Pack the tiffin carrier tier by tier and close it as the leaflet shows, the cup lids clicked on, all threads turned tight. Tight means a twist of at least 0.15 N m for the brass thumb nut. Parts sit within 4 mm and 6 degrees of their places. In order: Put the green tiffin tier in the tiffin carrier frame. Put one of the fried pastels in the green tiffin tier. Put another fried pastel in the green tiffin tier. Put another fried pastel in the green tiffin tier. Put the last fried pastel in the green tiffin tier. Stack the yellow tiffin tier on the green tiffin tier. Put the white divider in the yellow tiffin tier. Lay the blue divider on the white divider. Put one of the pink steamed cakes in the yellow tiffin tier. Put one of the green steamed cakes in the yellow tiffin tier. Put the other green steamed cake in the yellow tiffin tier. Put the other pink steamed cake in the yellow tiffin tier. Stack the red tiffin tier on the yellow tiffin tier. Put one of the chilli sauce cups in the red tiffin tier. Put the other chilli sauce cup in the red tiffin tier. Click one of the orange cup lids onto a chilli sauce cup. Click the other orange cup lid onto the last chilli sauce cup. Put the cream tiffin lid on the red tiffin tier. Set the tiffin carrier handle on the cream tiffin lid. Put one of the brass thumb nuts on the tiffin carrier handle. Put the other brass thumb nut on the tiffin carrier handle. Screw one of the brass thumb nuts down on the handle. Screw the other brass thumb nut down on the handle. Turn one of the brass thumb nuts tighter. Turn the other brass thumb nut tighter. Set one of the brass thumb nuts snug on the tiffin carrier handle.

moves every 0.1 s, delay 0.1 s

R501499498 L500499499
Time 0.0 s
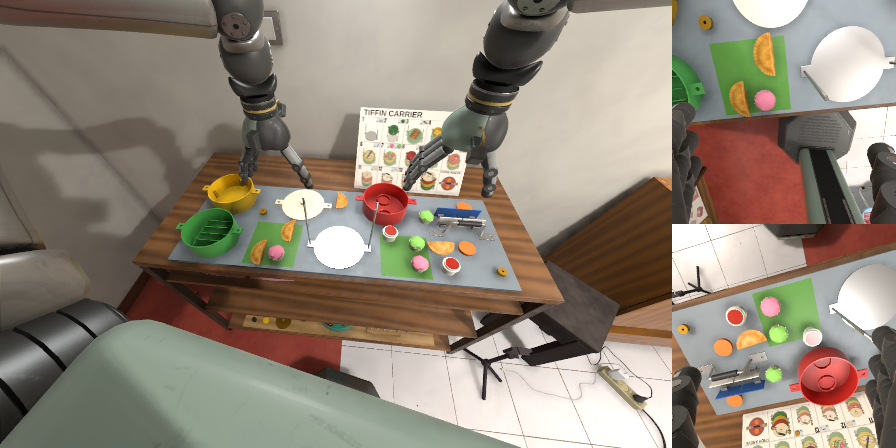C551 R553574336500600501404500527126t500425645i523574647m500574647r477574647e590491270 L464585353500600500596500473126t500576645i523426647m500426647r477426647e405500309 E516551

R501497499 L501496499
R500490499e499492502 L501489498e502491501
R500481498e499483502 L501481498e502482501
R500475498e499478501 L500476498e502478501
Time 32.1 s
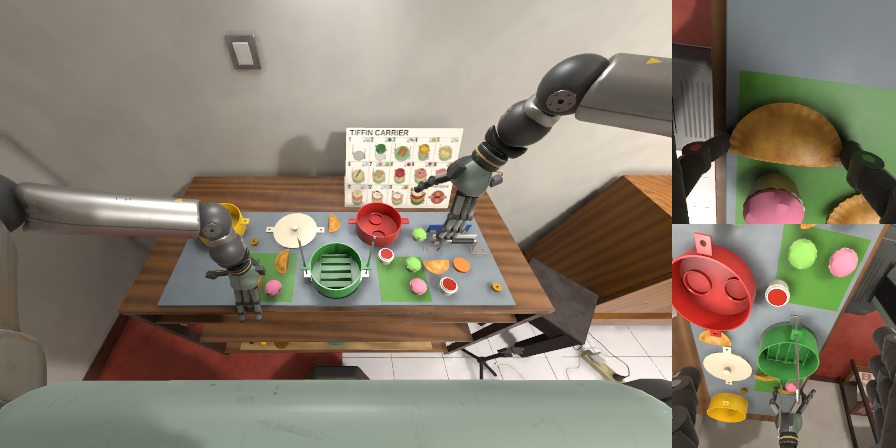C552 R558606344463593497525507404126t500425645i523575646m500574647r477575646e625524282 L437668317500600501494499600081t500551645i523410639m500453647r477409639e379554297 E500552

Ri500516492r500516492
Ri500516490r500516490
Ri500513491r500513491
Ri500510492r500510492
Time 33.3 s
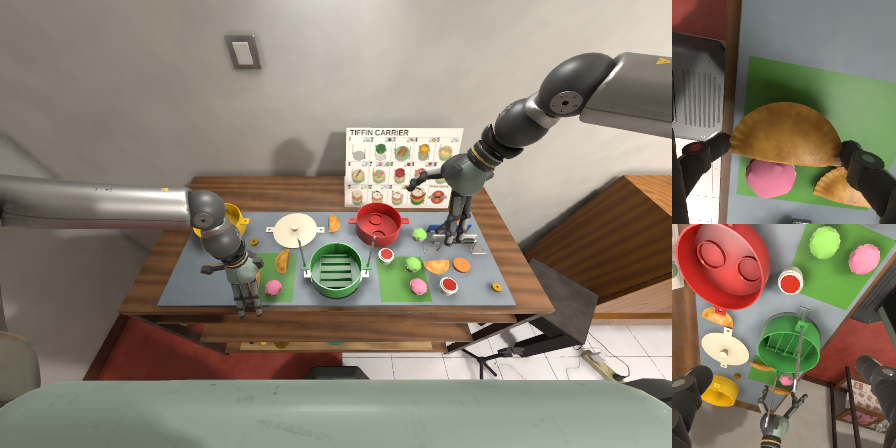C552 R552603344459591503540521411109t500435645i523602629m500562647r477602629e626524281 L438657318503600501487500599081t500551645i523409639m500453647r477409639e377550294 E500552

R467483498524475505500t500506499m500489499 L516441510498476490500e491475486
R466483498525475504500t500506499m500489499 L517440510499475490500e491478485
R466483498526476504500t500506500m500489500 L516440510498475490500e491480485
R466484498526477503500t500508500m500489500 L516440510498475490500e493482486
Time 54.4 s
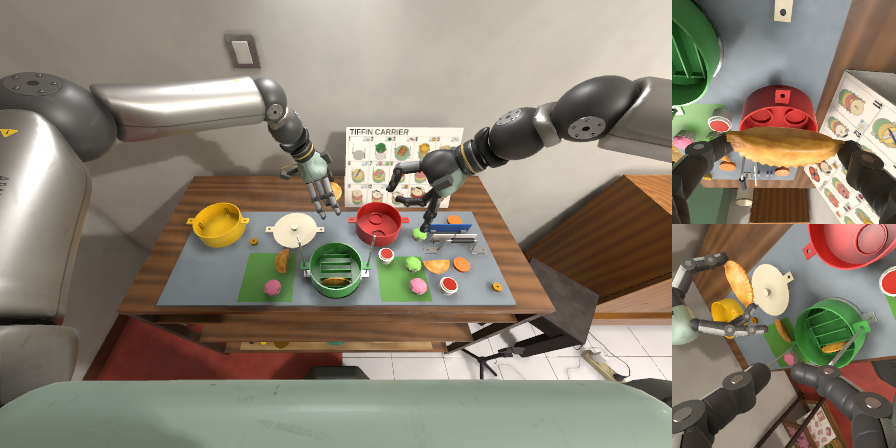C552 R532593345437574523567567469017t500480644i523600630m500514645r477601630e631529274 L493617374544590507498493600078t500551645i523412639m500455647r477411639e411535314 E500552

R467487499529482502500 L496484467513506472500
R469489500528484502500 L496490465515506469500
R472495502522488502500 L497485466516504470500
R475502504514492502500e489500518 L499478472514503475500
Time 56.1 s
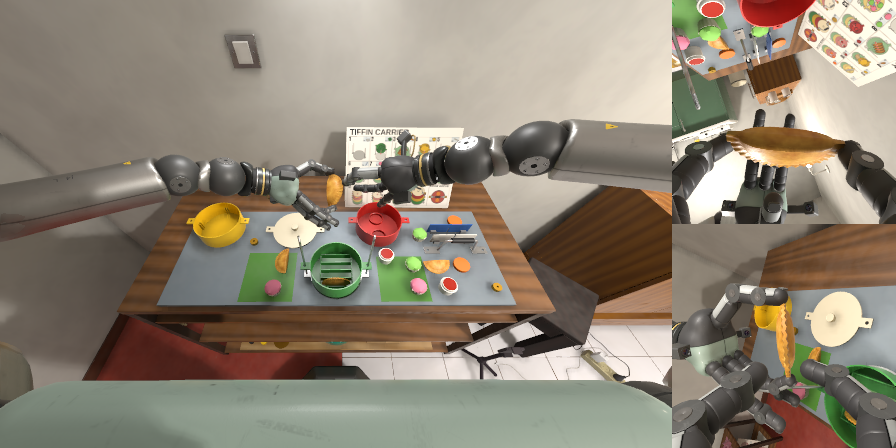C552 R509590348424554535564569533025t500478645i523602629m500520647r477603629e627532283 L494599352590537523494459591078t500551645i523412639m500455647r477411639e371556287 E500552

hold
hold
hold
R497503501499500501500
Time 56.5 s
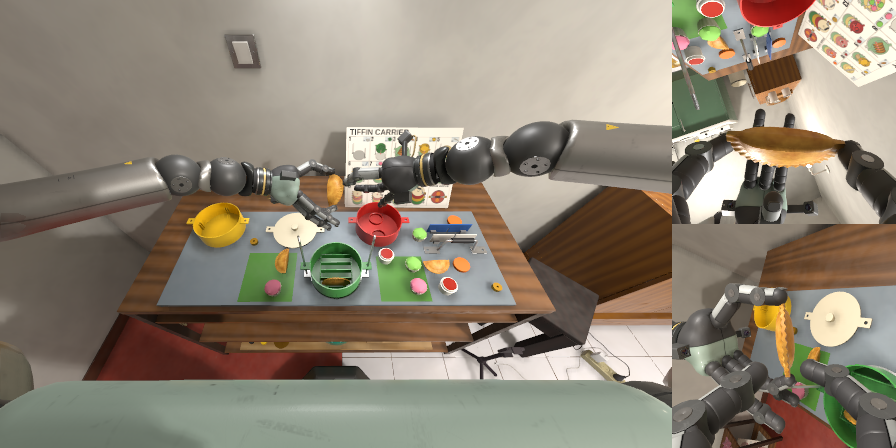C552 R509590349424554535564569533025t500478645i523602629m500520647r477603629e627532283 L494599352590537523494459591078t500551645i523412639m500455647r477411639e371556287 E500552

R494506503499501502500
R491509504
R489509504500500501500
R489507504500500501500
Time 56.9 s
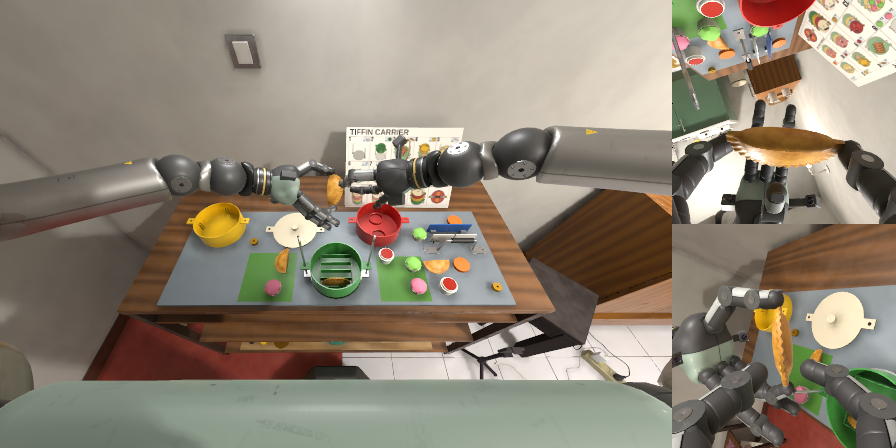C552 R506593350423553535563571531025t500478645i523602629m500520647r477603629e625533286 L494599352590537523494459591078t500551645i523412639m500455647r477411639e371556287 E500552

R492505503
R496502500
R499500499
hold
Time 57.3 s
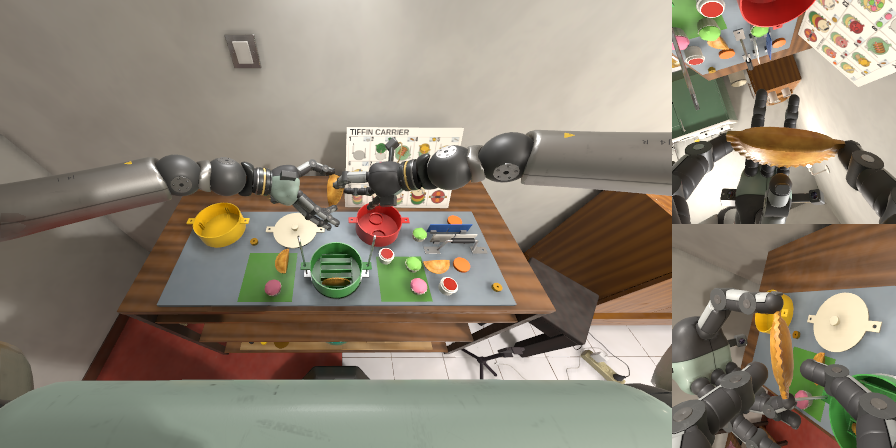C552 R504595352423553535563571531025t500478645i523602629m500520647r477603629e623534290 L494599352590537523494459591078t500551645i523412639m500455647r477411639e371556287 E500552

hold
Rt500501500m500498500
Rt500505500m500495500
Rm500495500
Rt500505500m500495500
Rt500505500m500495500
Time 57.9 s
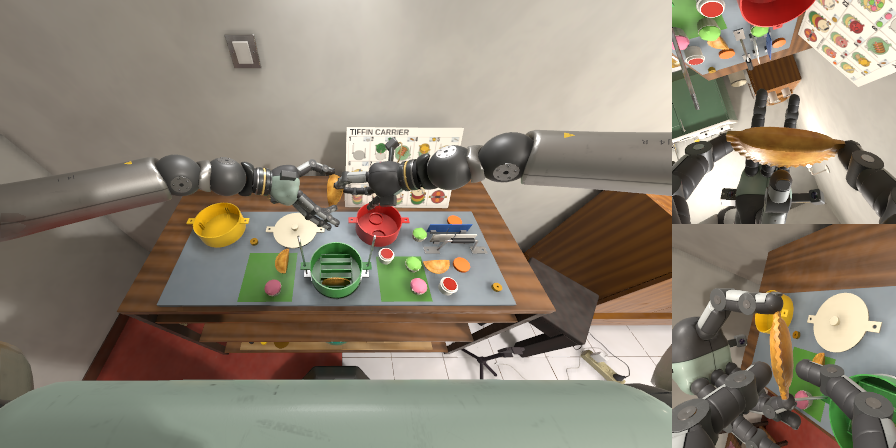C552 R504595352423553535563571531017t500482645i523602629m500516647r477603629e623534290 L494599352590537523494459591078t500551645i523412639m500455647r477411639e371556287 E500552

Rt500505500m500495500
Rt500505500m500495500
Rt500505500m500495500
Rt500505500m500495500
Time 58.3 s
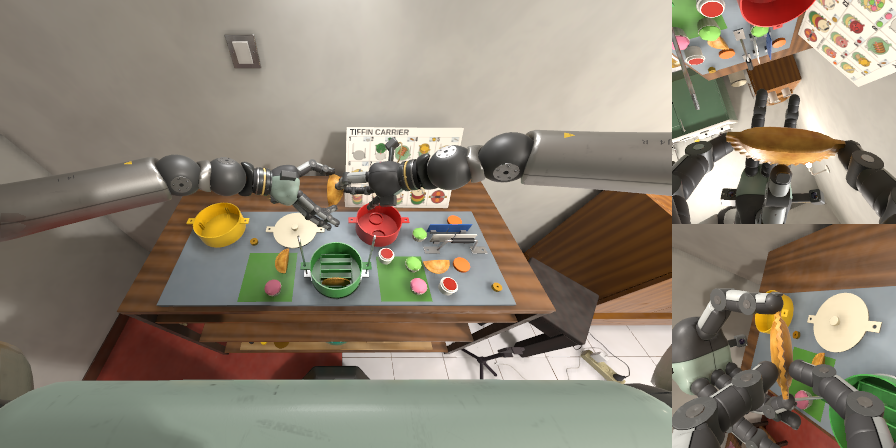C552 R504595352423553535563571531006t500487645i523602629m500511647r477603629e623534290 L494599352590537523494459591078t500551645i523412639m500455647r477411639e371556287 E500552

Rt500501500m500499500
Rt500503498i500498502m500494497r500498501 Lt500495500m500507499r500501501
Rt500504498i500495504m500493497r500496504 Lt500495500m500506499
Rt500504499i500494505r500495504 Lt500501500i500485490m500501500r500487490
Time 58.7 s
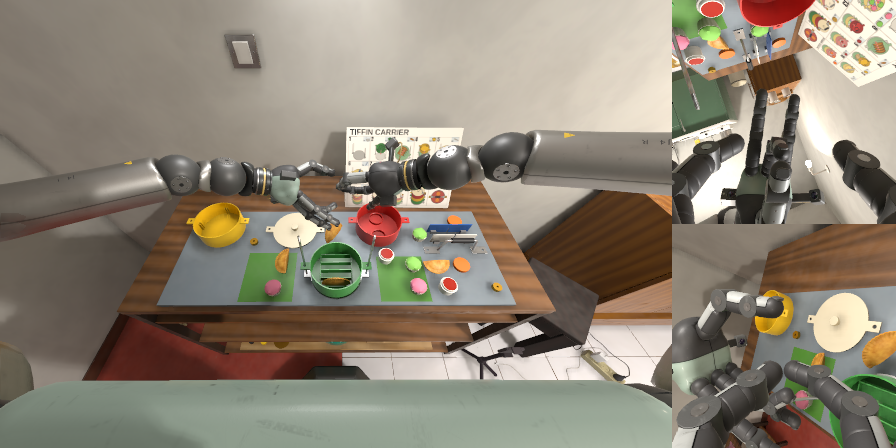C552 R504595352423553535563571531000t500490644i523602630m500507646r477601630e623534290 L494599352590537523494459591067t500547645i523412639m500462646r477411639e371556287 E500552

Ri500494505r500494505 Lt500498500m500503501
Ri500494504r500494505 Lt500495500m500505501r500488491
Ri500493505r500494505 Lt500495500m500505500
Rt500502499i500494504m500497499r500496503 Lt500495500m500505500
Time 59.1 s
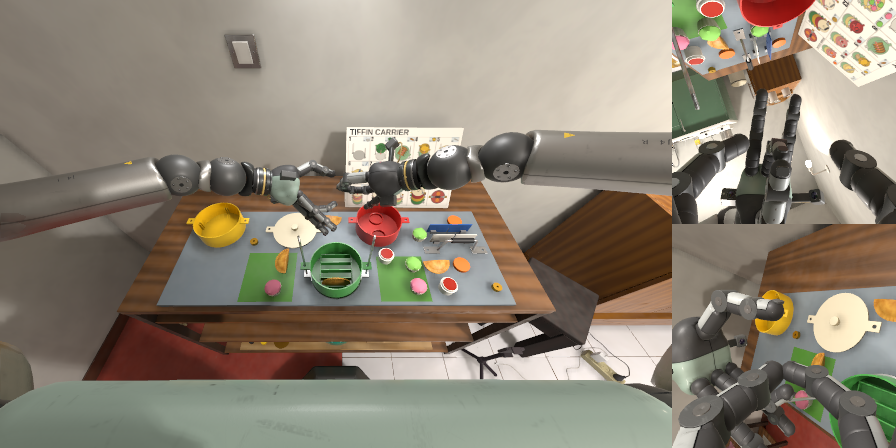C552 R504595352423553535563571531000t500491644i523594636m500506646r477595635e623534290 L494599352590537523494459591060t500544645i523399631m500466647r477398630e371556287 E500552

Ri500497502r500500499 Lt500495500m500505500
Rr500502498 Lt500495500m500505500
Lt500495500m500505500
Rr500505496 Lt500495500m500505500
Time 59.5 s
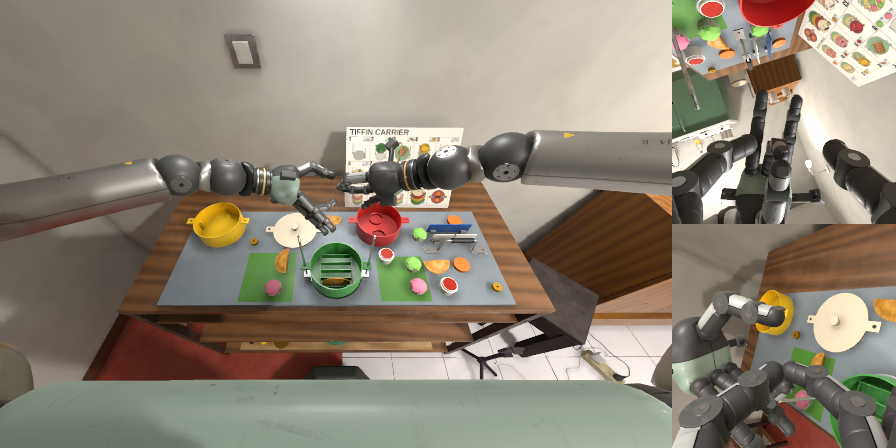C552 R504595352423553535563571531000t500491644i523590638m500506646r477591639e623534290 L494599352590537523494459591049t500539645i523399631m500472647r477397629e371556287 E500552

Ri500501500 Lt500495500m500505500
Lt500495500m500505500
Lt500495500m500505500
Lt500495500m500505500
